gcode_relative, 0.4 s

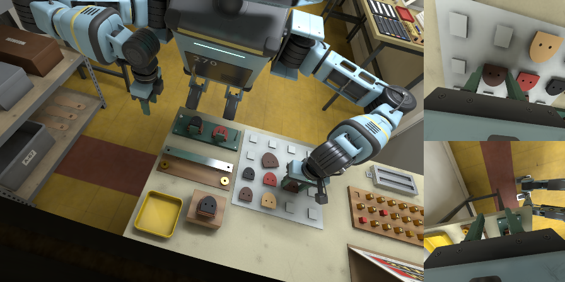R 374 -167 110, 0 0 -100, -100 0 0, 46. L 465 360 22, -1 1 -100, 0 -100 -1, 50. Base. Camera 794 61 650, -55 0 -84, -23 96 15

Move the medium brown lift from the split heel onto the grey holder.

T2 G91 G1 X0.1 Y-0.9 Z-0.7 A0.0 B0.0 C0.0 S64.3
